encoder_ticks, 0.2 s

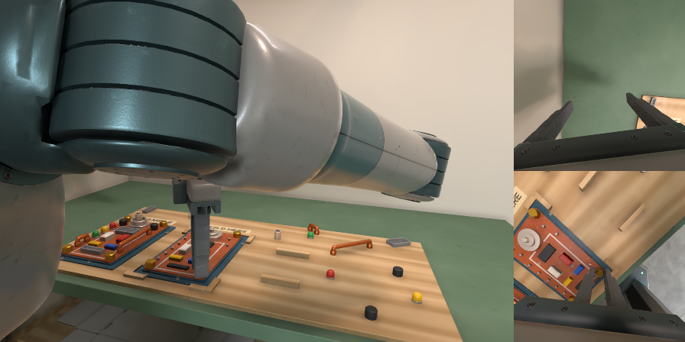R joints 72 41 -77 139 -98 101 159, 404 -164 37, 0 0 -100, -90 -44 0, 23. L joints 93 23 -89 46 -90 92 -152, 804 275 112, 0 0 -100, 8 -100 0, 128. Torso joints 663. Base. Camera -135 -332 328, 97 13 -20, 14 -99 3
2867,2515,1173,3630,930,3194,3862,23,3102,2312,1031,2576,1029,3100,319,128,663,0,0,2048

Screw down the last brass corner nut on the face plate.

2881,2518,1154,3630,931,3180,3489,23,3102,2312,1030,2576,1029,3100,319,128,663,0,0,2048
